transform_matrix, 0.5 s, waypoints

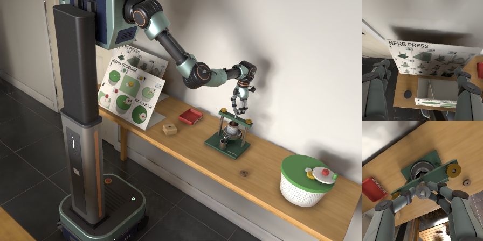R 448 -551 995, -1 1 -100, -44 -90 0, 19, tips 0 -19 145, 12 18 146, -12 16 146. L 441 259 1162, 50 2 -87, 5 -100 0, 126, tips 0 75 145, 12 -74 147, -12 -74 147. Base. Camera -927 -1119 1862, 70 46 -55, 60 -79 10
right matrix: 0.898 -0.439 -0.008 0.448 -0.439 -0.898 0.006 -0.551 -0.009 -0.002 -1.000 0.995; gripper: 0.019; thumb: 0.000 -0.019 0.145; index: 0.012 0.018 0.146; middle: -0.012 0.016 0.146
left matrix: 0.866 0.047 0.497 0.441 0.040 -0.999 0.024 0.259 0.498 -0.001 -0.867 1.162; gripper: 0.126; thumb: 0.000 0.075 0.145; index: 0.012 -0.074 0.147; middle: -0.012 -0.074 0.147
base: 0.000 0.000 0.000

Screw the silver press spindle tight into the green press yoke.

right matrix: 0.906 -0.424 -0.009 0.449 -0.424 -0.906 0.007 -0.551 -0.011 -0.002 -1.000 0.995; gripper: 0.024; thumb: 0.000 -0.023 0.145; index: 0.012 0.021 0.146; middle: -0.012 0.019 0.146
left matrix: 0.867 0.047 0.497 0.441 0.040 -0.999 0.024 0.259 0.497 -0.001 -0.868 1.162
